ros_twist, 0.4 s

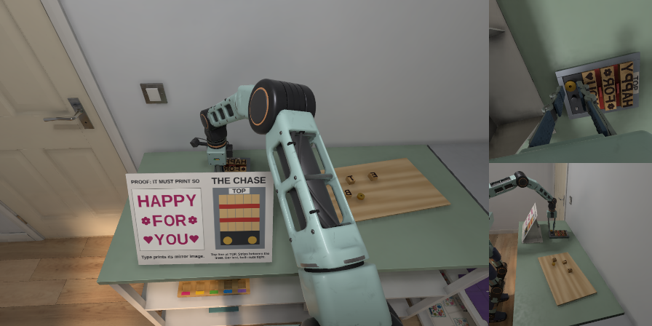R 613 205 868, -1 0 -100, 100 -2 -1, 31. Base. Camera 1 133 1567, 71 -2 -71, -3 -100 0

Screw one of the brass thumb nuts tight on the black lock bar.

twist: {linear: {x: 0.003, y: 0.003, z: -0.001}, angular: {x: 0.02, y: -0.01, z: 2.05}}
gripper: {position: 0.031}
cmd_vel: {linear: {x: 0.000, y: 0.000}, angular: {z: 0.000}}
